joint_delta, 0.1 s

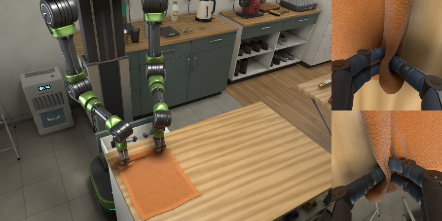R joints -18 -1 85 10 -114 20, 400 -106 834, 16 -1 -99, 99 0 16, 4, tips 0 -11 144, 12 10 145, -12 11 146. L joints -20 0 85 11 -114 21, 402 95 834, 16 0 -99, -99 1 -16, 5, tips 0 11 145, 12 -11 146, -12 -11 146. Torso joints 767. Base. Camera 1314 -364 1901, -69 37 -62, 46 89 2

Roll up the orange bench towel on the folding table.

R501506488498507498496t500503499i500499500m500497500 L501505488498507497499t500500500i500502499m500500500
